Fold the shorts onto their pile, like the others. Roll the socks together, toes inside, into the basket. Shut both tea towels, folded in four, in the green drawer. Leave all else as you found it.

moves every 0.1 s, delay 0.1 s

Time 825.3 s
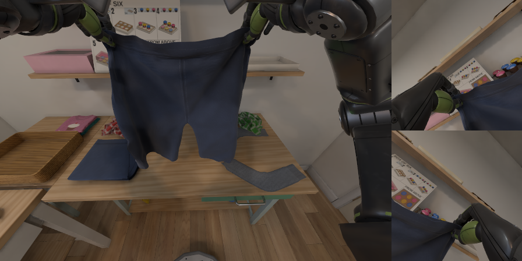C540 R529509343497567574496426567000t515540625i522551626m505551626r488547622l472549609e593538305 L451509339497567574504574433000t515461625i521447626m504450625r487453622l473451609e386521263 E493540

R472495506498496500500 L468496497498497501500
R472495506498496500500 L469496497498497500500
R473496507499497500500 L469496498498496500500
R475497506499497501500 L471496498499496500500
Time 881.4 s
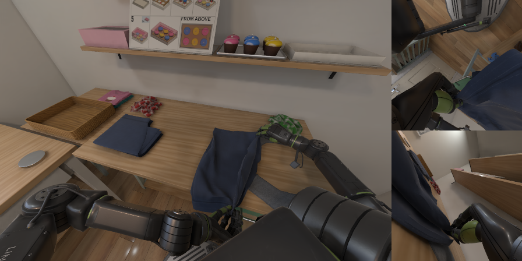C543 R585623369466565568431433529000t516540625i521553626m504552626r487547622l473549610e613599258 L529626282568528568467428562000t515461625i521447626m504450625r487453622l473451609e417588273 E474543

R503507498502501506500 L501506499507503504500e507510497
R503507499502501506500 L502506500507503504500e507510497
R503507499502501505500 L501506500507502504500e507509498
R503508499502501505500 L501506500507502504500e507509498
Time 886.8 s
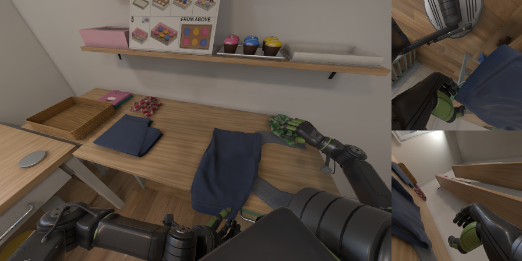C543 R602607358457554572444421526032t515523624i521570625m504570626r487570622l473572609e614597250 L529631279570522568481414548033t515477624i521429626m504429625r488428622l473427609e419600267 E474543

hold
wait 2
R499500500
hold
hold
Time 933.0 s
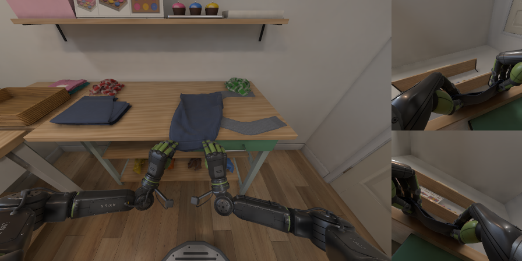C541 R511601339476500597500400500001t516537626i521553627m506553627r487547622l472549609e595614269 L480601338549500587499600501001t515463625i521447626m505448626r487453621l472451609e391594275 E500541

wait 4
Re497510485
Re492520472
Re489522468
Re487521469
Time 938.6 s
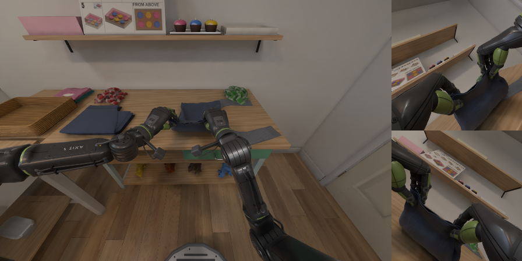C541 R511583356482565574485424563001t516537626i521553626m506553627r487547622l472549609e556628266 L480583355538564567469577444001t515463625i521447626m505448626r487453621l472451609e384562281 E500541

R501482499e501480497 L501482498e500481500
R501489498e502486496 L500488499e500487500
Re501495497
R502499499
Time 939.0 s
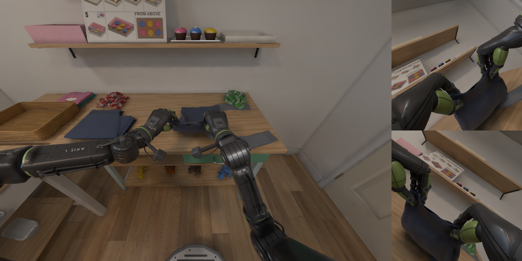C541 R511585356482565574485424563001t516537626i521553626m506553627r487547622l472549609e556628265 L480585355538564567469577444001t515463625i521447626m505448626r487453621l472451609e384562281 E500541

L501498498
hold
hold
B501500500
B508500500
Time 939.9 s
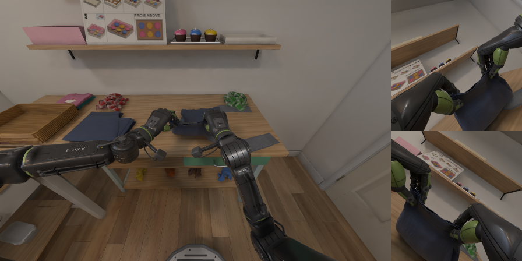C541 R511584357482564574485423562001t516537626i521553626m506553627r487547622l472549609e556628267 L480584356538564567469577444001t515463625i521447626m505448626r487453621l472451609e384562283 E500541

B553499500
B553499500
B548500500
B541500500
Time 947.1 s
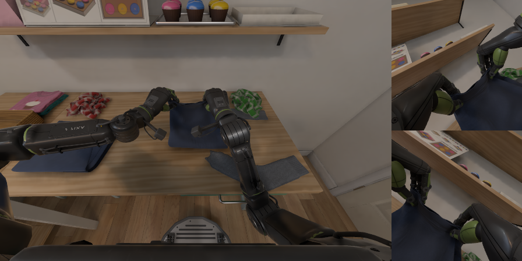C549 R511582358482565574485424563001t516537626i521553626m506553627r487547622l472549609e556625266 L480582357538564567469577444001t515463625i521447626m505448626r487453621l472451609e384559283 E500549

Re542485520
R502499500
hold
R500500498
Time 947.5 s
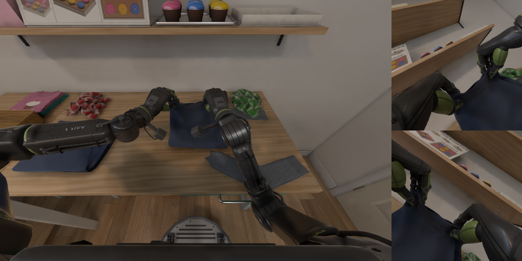C549 R511582358482565574485424563001t516537626i521553626m506553627r487547622l472549609e561624268 L480582357538564567469577444001t515463625i521447626m505448626r487453621l472451609e384559283 E500549

hold
hold
hold
R501502506495499499500e511492514 L502502506496500502500
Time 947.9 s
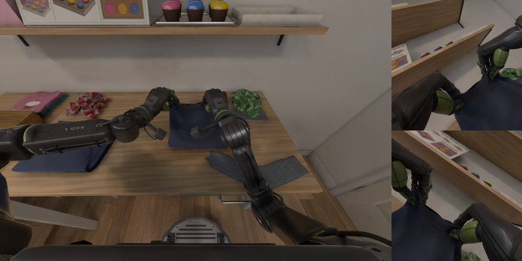C549 R511583357482565574485424563001t516537626i521553626m506553627r487547622l472549609e561624268 L480582357538564567469577444001t515463625i521447626m505448626r487453621l472451609e384559283 E500549

R502505512491497498500e520484525 L502506513492500505500
R501501500500500501500 L501498498501500500500
L501495490505500497500
hold
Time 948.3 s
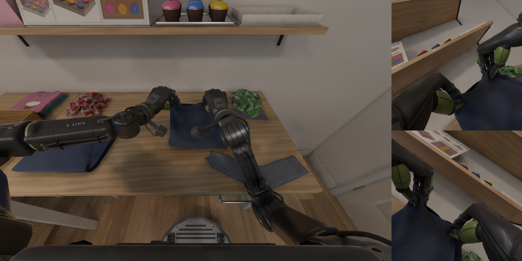C549 R511584358481566573485425564001t516537626i521553626m506553627r487547622l472549609e561624268 L480583357537566565468575442001t515463625i521447626m505448626r487453621l472451609e385557284 E500549

hold
hold
hold
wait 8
Re501497498 L501499499e500498500
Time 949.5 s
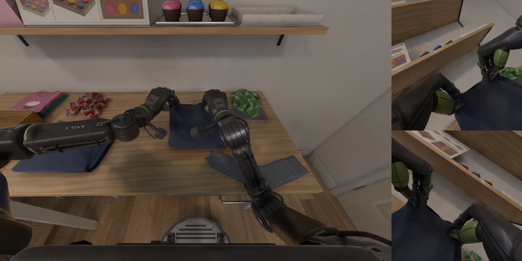C549 R510584358481566573485424564001t516537626i521553626m506553627r487547622l472549609e561624268 L480583357537565566468576443001t515463625i521447626m505448626r487453621l472451609e384559283 E500549

Re502494494 Le501497500
R501500499e502491490 Le501495500
Re503489488 L501500499e501494500
Re503487487 Le502494500
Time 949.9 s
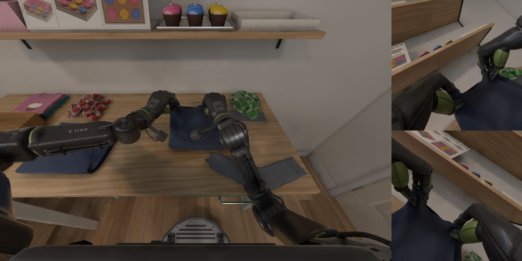C549 R510588358481566573485424564001t516537626i521553626m506553627r487547622l472549609e562626266 L480586357538565566468576443001t515463625i521447626m505448626r487453621l472451609e385561283 E500549

Re503486487 Le502493500
Re502485487 Le502493500
Re501485487 Le502493500
Re501486489 Le502493500
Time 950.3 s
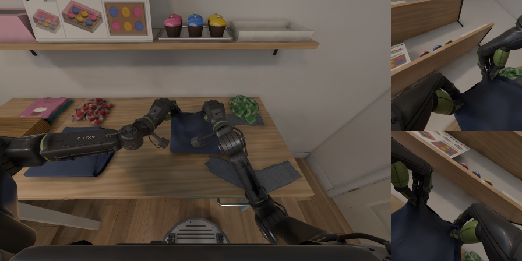C549 R510596358481566573485425564001t516537626i521553626m506553627r487547622l472549609e563628260 L480595357537565566468576443001t515463625i521447626m505448626r487453621l472451609e385567283 E500549

R502499499e501488491 L501498499e502494500
Re500490494 Le502495500
R501498499
hold
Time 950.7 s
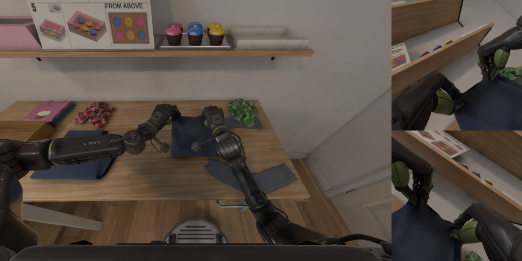C549 R511602357481566573485425564001t516537626i521553626m506553627r487547622l472549609e563629255 L480601357537565566468576443001t515463625i521447626m505448626r487453621l472451609e386570282 E500549

hold
hold
hold
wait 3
Re517493509
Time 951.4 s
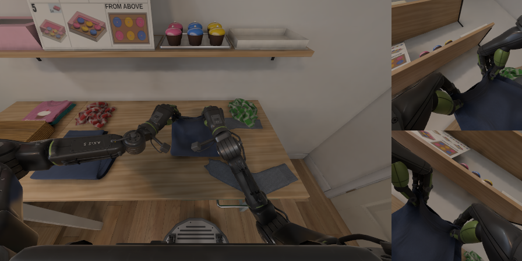C549 R511602357481566573485424564001t516537626i521553626m506553627r487547622l472549609e563629255 L480601357537565566468576443001t515463625i521447626m505448626r487453621l472451609e386570282 E500549

R501498499e533487518
R502498499e538483523
Re536480525
R501498499e534477525
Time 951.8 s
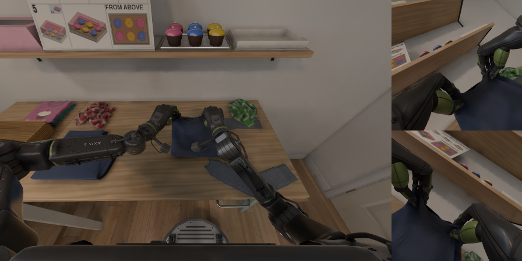C549 R510602357481566573485425564001t516537626i521553626m506553627r487547622l472549609e574625261 L480601357537565566468576443001t515463625i521447626m505448626r487453621l472451609e386570282 E500549

Re532474526
Re529472526
R501498499e526470526
Re522468525
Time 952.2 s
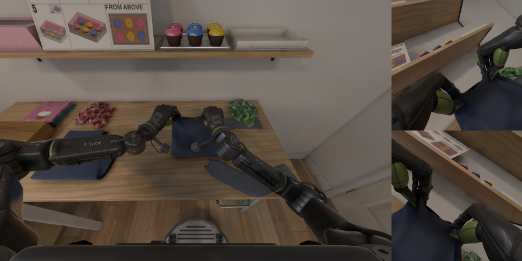C549 R511602357481566573485425564001t516537626i521553626m506553627r487547622l472549609e588614272 L480601357537565566468576443001t515463625i521447626m505448626r487453621l472451609e386570282 E500549

R500498499e519466525
Re516465524
R500498499500500500500e511471519
R501498499e505485509
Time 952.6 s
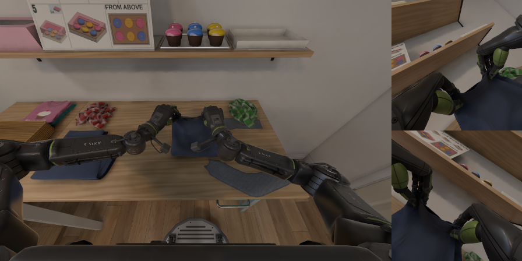C549 R511602357481566573485425564001t516537626i521553626m506553627r487547622l472549609e596600282 L480601357537565566468576443001t515463625i521447626m505448626r487453621l472451609e386570282 E500549

Re501495503
hold
hold
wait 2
R500503507495498498500 L501503507496500503500
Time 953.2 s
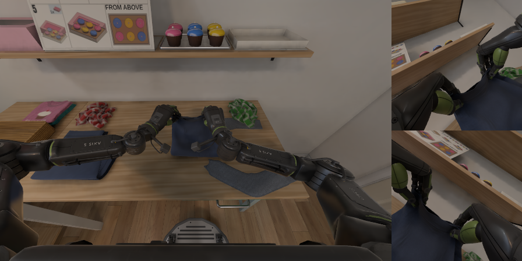C549 R511602357481566573485425564001t516537626i521553626m506553627r487547622l472549609e597596285 L480601357537565566468576443001t515463625i521447626m505448626r487453621l472451609e386570282 E500549

R501507515490497496500 L501507515491500505500
R502507518489496496500 L501508519489500506500
R502507518489496496500 L501509519489500507500
R502507517488497496500 L502508519489500507500
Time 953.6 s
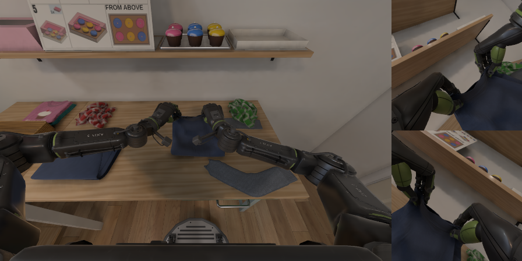C549 R511605362482575564479433572001t516537626i521553626m506553627r487547622l472549609e597592288 L480605362533574558464567435001t515463625i521447626m505448626r487453621l472451609e389566286 E500549

R501507516488497496500 L502508518489500506500e515475518
R501507517488496496500 L501508518489500506500e520473520
R501508517488496496500 L500508518489500507500
R501508517489496496500 L501508519490500507500
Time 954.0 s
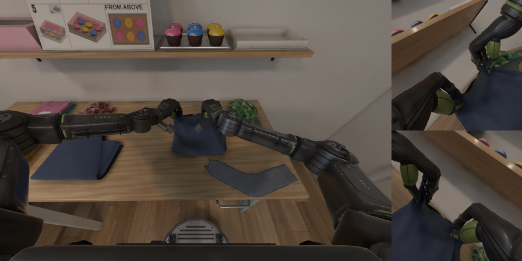C549 R511610371484587547470451582001t516537626i521553626m506553627r487547622l472549609e595582295 L481610371525587543458550424001t515463625i521447626m505448626r487453621l472451609e398552296 E500549

R501508517489497496500e490480514 L501509518490500507500
R501510514488497496500 L501512515489500507500
R501513511488498495500 L500514512489499507500
R501516510488498495500 L500515510489499507500
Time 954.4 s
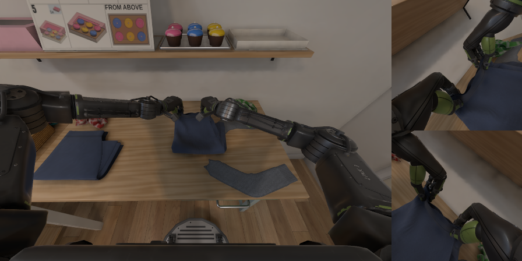C549 R511616377487595530464468587001t516537626i521553626m506552627r487547622l472549609e591575300 L481616378516594528453533418000t515463625i521447626m505448626r487453621l472451609e410541303 E500549

R500515509489498495500 L500514509489500506500e545475514
R501511507492498496500 L500511507491500505500e541481510
R501508504494499496500 L500507504494499504500e534487507
R501506503495499497500 L499505504496499503500e526493505
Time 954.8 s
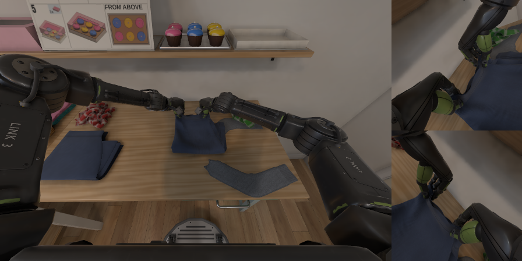C549 R511621380492598517460482590001t516537626i521553626m506552627r487547622l472549609e586573303 L481621381509598515451518415000t515463625i521447626m505448626r487453621l472451609e423534306 E500549

R501506502495499497500 L498505504496499503500e517502505
R501509503495499497500 L500508503495500503500e509512505
R501513506492499496500 L501513504493500505500e499530507
R501514508491499495500 L501514505491500505500
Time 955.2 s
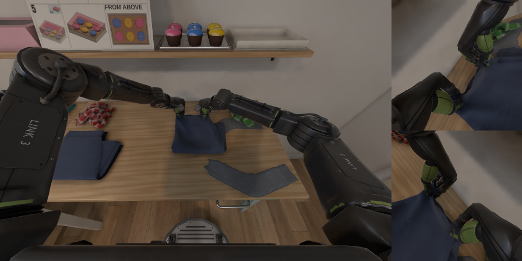C549 R511624382495599509458490590001t516537626i521553627m506552627r487547622l472549609e581572305 L481624384505599509452511413000t515463625i521447626m505448626r487453621l472451609e431533308 E500549

R500508505494499496500 L498510502493500503500
hold
hold
R503499496500500500500
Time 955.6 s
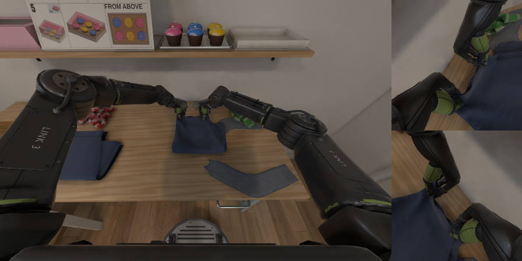C549 R511628384500600500456500590001t516537626i521553627m506552627r487547622l472549609e575571306 L481628385501600501451501413000t515462625i521447626m505448626r487453621l472451609e430543309 E500549

L499500497
R502501499
hold
hold
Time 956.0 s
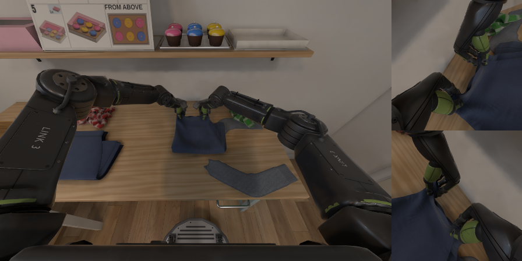C549 R511628384499600500456500590001t516537626i521553627m506552627r487547622l472549609e575571307 L481628386501600501451501413000t515462625i521447626m505448626r487453621l472451609e429543310 E500549

R501505499499500499500 L499505499498500501500
R501510501498501498500 L499510501497500502500
R501513502497501497500 L499513502496500502500e504527503
R501513503497500497500 L499513502496500502500e504527503
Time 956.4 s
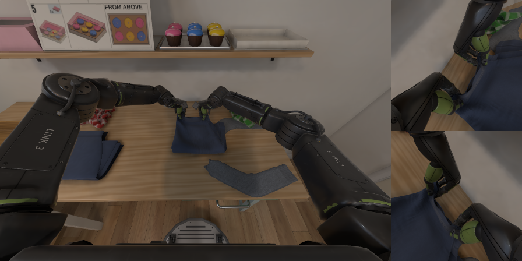C549 R511630385500600499456501590001t516537626i521553627m506552627r487547622l472549609e573572307 L481630387499600499451499413000t515462625i521447626m505448626r487453621l472451609e431546310 E500549

R501513503497500498500 L497513502496500502500
R501511502498500498500 L498512501497500502500
R501507500 L498507499
L499503497499500501500
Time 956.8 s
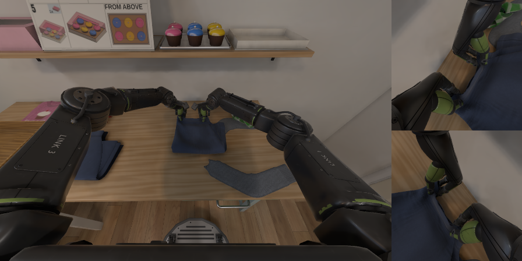C549 R511635386503600494457506590001t516537626i521553627m506552627r487547622l472549609e567573308 L481635388497600494451493413000t515462625i521446626m505448626r487453621l472451609e433554311 E500549

hold
R502501497
R502501497499501499500
hold
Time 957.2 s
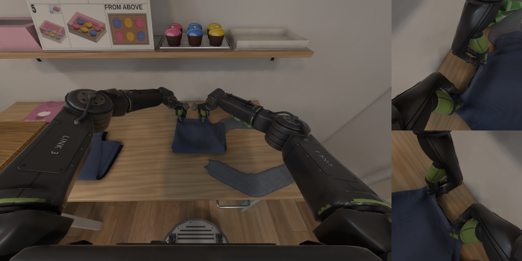C549 R511635387503600494457506590001t516537626i521553627m506552627r487547622l472549609e567573308 L481635388496600493451492413000t515462625i521446626m505448626r487453621l472451609e434555311 E500549

hold
hold
Rt503538481i498479490m499490494r500501500l500501500 L498501497t504466483i498521490m500509495r500499500l500499500
Rt501523490i500493497m498498497r500507500l499507501 Lt502480491i499510495m500501497r499492501l499493501e498509499
Rt499498497i500509499m498514500r499518501l498519501 Lt500503498i500492499m500489500r499480502l498482501
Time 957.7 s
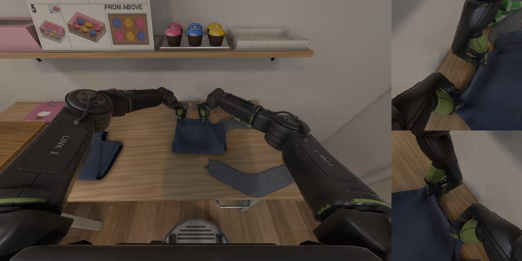C549 R511635387503600494457507590001t517537626i521553627m506553627r487547622l472549609e566573308 L481636388496600493451492413000t516462625i521446627m504448626r487453621l472451609e434555311 E500549

R501502498500499500500t498482499i499517499m498517499r500520500l500520500 Lt499517500i499484500m500485500r499479500l499480501
Rt498479500i499516500m499513499 Lt499521500i500484499m500486499r501487499l501484499
Ri499513499m500509499r501508499l501508499 Lt499516501i500487499m500489500r501492499l501491499
Rt500496500i500504499m500504500r500506499l501506500 L501498498501500500500t500505500i500496499m500494500l501495499
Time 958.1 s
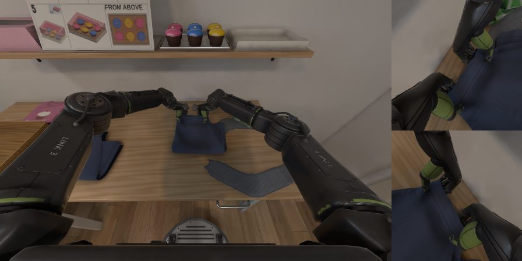C549 R511636387503600493457507590029t515525624i521569626m504569625r487567622l472569610e566574308 L480636388496600493451492413027t515474624i521431626m504433625r486432622l471430610e433557311 E500549

Ri500500499l501504500
hold
Ri500499500
hold
hold
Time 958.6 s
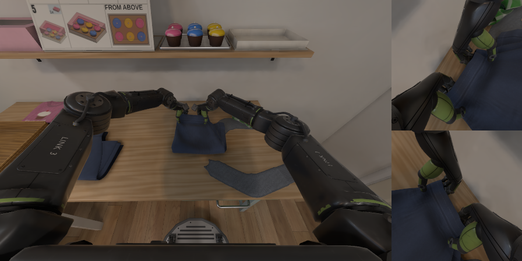C549 R511636386503600494457507590037t515521624i521573625m504573625r487573621l473575609e566574308 L481636388496600494451493413037t515479624i521427625m504427625r487427622l472425609e433557311 E500549

hold
hold
R500498497 L500498497
L500498496
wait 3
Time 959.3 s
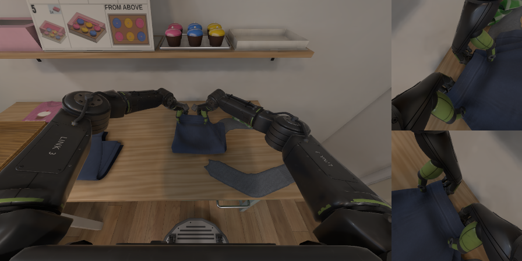C549 R511636386503600494457507590037t515521624i521573625m504573625r487573621l473575609e567574308 L481636388496600494451493413037t515479624i521427625m504427625r487427622l472425609e432556311 E500549

R501497505504500502500t500492500i500507500m500508500r500508500l500508500 L500497505504499498500t500507500i500492500m500493500r500492500l500492500
R502495511508500504500 L500496512508499495500
R503495514509500504500t500494500i500506500 L499495515509500494500
R503496514509500504500 L500496515509500495500
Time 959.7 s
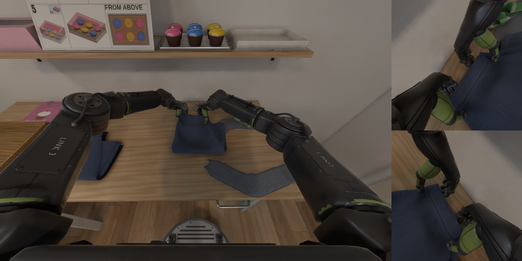C549 R512635390500600501457499590050t515514624i521579625m504580625r487580621l473582610e568574307 L481635392501600501451501413050t515485624i521420625m504421625r487420622l472418609e431557310 E500549

R502496514510500505500 L500496514509500495500
R503494513510500505500 L500494513509500495500
R504489509508501504500 L499489509507500496500
R504483506506502503500e506494501 L501483505506500497500
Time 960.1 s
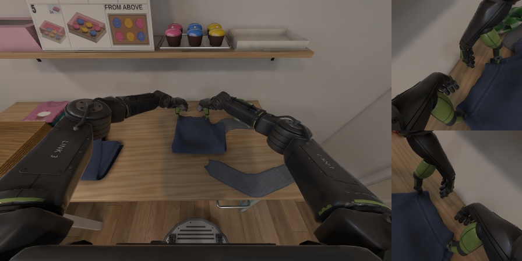C549 R513633397493599516458483589052t515513624i521580625m504581625r487581621l473583610e570577306 L481633399509599514452517414052t515486624i521419625m504420625r487420622l472417609e430561310 E500549

R504479504505503502500 L501480503506500497500
R503480503505502502500 L500480502505500497500
R502488501 L499487500
R501496499501501501500
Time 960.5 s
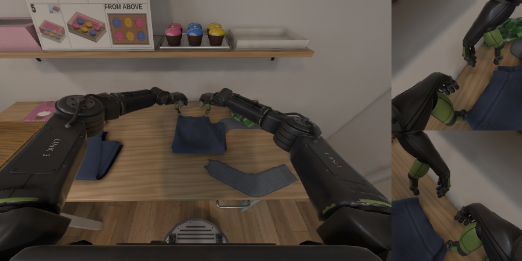C549 R514626400490597522461476589052t515513624i521580625m504581625r487581621l473583610e573574307 L481626402512597521453524415052t515486624i521419625m504420625r487420622l472417609e428558310 E500549

hold
R500499498500500500500
hold
L501498497
hold
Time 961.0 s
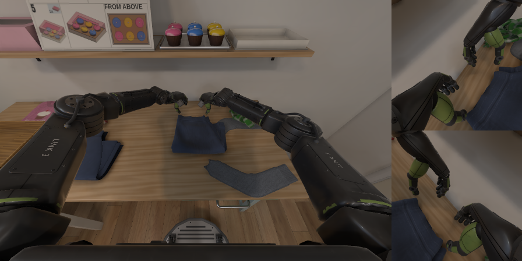C549 R514625400490597522461476589052t515513624i521580625m504581625r487581621l473583610e573574306 L481626402512597520453524415052t515486624i521419625m504420625r487420622l472417609e427558309 E500549

R500498497t500495500i500505500m500505500r500505500l500505500 L501497496501499500500t500506500i500495500m500494500r500494500l500495500
R501496491501501500500t500489500i500510500m500510500r500510500l500507499 L500495490502498500500t500511500i500490500m500489500r500489500l500492500
R503493483502502500500i500509500 L499492483502498500500e492477498
R505491479502502500500l500503499 L499491478501498499500e486480495
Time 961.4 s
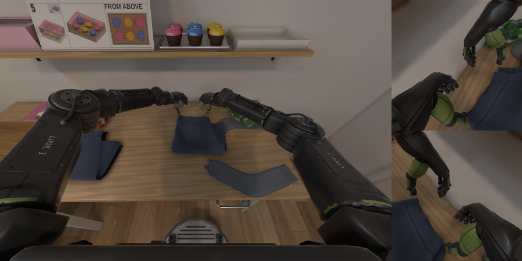C549 R514625398491597523462475589067t515506625i521588625m504588625r487588621l473589609e575574306 L481625400512597522454525415067t515494624i521412625m504412625r487411622l472410609e427554309 E500549

R504489479501502501500 L500491475501497499500l500498499e479496494
R504488474502503501500 L499490469501496499500l500498499e467510489
R506485465503504501500 L497486462503495499500
R507481461503505501500 L497480460504494499500
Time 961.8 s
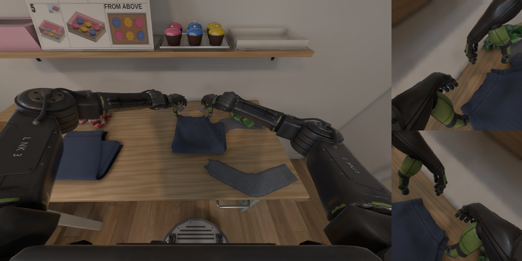C549 R516620387491596527466472590073t515502624i521590625m504591625r487591621l473591608e585575302 L480620389512596525459527413073t515497624i521410625m504409625r487409622l472408608e416551306 E500549

R508482459503505501500 L499481458504494499500
R508483459503504501500e524500486 L499482458503495499500
R508484460503504501500e521499487 L499484459503495499500
R509491459503506501500e518504486 L499492457503493499500e486504490
